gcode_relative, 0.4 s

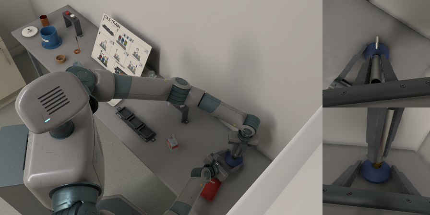R 731 135 866, 81 42 -42, 46 -89 0, 89. L 736 140 911, -1 1 -100, 95 -30 -1, 28. Base. Camera 251 -471 2207, 10 58 -81, 99 -16 1

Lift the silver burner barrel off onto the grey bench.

T1 G91 G1 X0.0 Y0.0 Z0.0 A0.0 B0.0 C0.0 S79.1
T2 G91 G1 X-0.1 Y0.1 Z0.3 A-0.3 B-0.2 C51.0 S0.0
